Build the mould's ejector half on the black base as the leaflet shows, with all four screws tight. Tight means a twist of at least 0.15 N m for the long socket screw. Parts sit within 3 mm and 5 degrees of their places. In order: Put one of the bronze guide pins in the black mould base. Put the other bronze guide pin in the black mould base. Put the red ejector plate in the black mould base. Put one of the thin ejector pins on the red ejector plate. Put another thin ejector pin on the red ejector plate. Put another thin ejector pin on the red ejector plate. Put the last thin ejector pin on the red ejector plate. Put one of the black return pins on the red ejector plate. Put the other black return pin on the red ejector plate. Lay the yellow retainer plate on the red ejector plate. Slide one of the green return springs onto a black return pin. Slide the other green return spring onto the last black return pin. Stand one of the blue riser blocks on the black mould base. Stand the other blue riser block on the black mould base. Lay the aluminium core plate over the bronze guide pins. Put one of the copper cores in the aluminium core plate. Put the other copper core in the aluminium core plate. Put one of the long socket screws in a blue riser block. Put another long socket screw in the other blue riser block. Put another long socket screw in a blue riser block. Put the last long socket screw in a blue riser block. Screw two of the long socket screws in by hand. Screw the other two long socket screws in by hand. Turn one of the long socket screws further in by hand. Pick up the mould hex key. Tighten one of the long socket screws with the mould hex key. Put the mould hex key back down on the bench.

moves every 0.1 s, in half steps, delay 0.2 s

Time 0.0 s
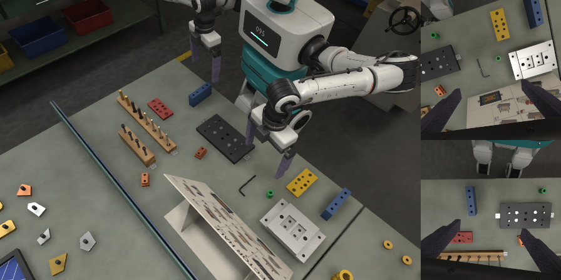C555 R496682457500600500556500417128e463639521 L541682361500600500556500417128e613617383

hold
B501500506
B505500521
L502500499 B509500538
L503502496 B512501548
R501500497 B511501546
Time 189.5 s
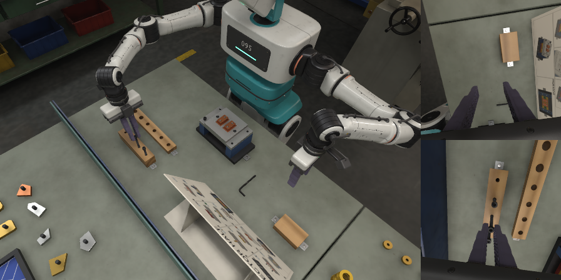C555 R432714404512598487573501568012e441657486 L570700355500600500427500432053e638659373

R544456499
R574466499
R600476498
R619482499
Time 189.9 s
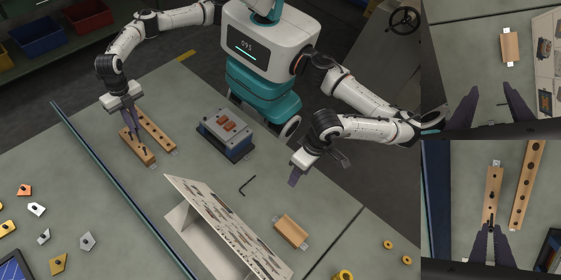C555 R439704404511598487573501568012e441652486 L570700355500600500427500432053e639659373

R626484500e509486487
R626484500e514482481
R625484499e521484470
R625484498e526486464
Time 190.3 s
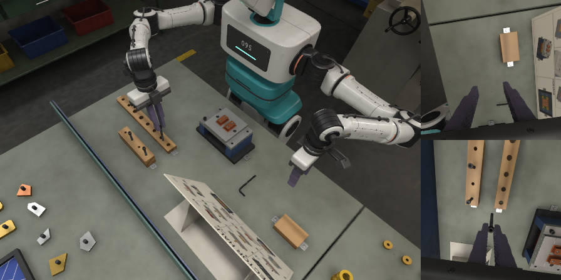C555 R464700403511599486573501568012e443649484 L570700355500600500427500432053e638659373

R625484498e532482461
R626484500
R626484500
R622486499
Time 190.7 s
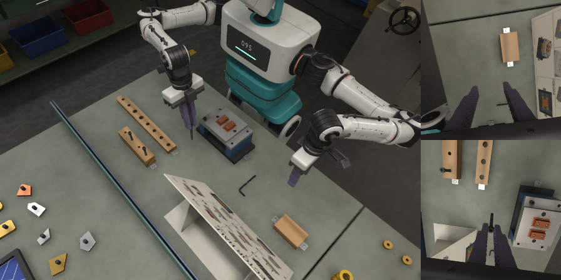C555 R492696403511599487573501568012e450645475 L570700355500600500427500432053e638659373

R609496498
R592508499
R557522500
R523530499
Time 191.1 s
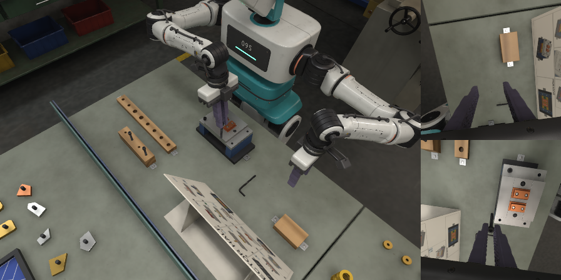C555 R517695402511599487573501568012e461643465 L570700355500600500427500432053e638659373

R503522500
hold
R500500500
hold
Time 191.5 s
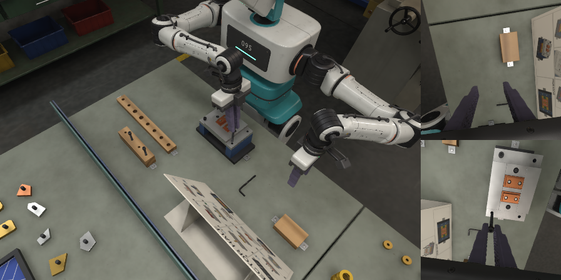C555 R522699402511598487573501568012e462645463 L570700355500600500427500432053e638659373

hold
R500504500
R500508500
R501510501e499498501
R500510500
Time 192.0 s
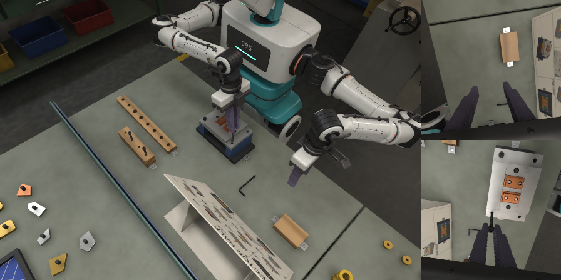C555 R522700402511598487573501568012e462645463 L570700355500600500427500432053e638659373

R500510500
R500512500
R500512500
R500512500
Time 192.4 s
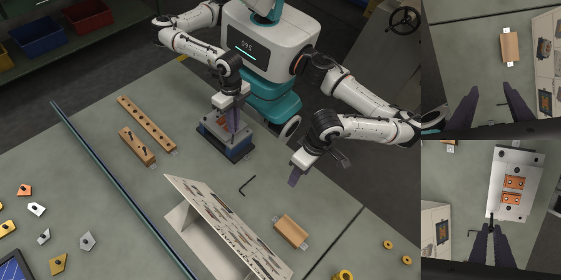C555 R522702402511598487573501568012e461646463 L570700355500600500427500432053e638659373

R500510500
R500510500
R500510500
R500512500
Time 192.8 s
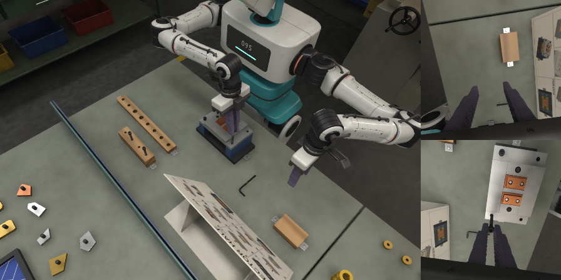C555 R522705402511598487573501568012e461647463 L570700355500600500427500432053e638659373

R500512500
R500512500
R500510500
R500510500
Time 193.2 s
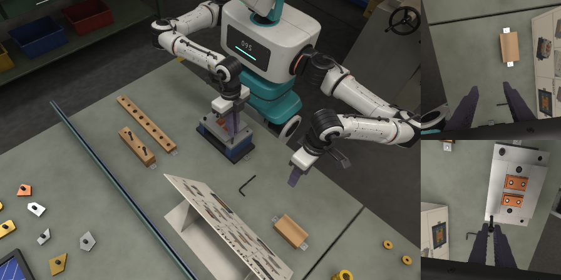C555 R522707402511598487573501568012e461649463 L570700355500600500427500432053e638659373

R500510500
R500510500
R500510500
R500512500
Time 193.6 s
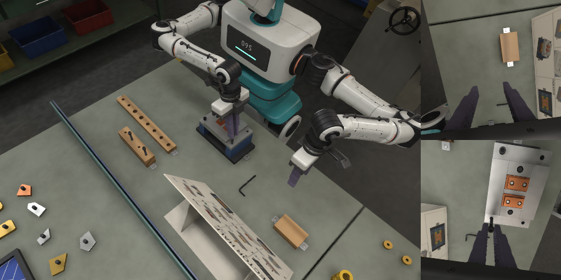C555 R522710402511598487573501568012e461650463 L570700355500600500427500432053e638659373

R500512500
R500512500
R500510500
R500510500
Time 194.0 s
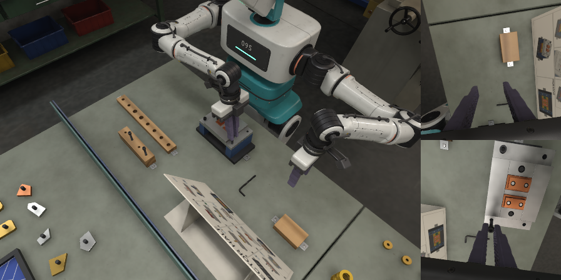C555 R522712402511598487573501568012e460651463 L570700355500600500427500432053e638659373

R500510500
R500512500
R500512500
R500510500
